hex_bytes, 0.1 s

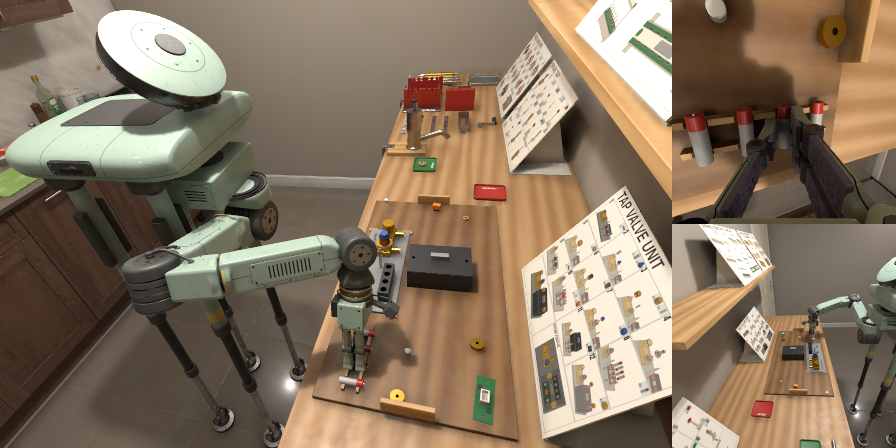R -44 690 448, -9 94 -33, -26 -34 -90, 13. Base. Camera 727, -7 60 80, 99 12 0

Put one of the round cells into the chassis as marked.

800800800800800800EE8800800800
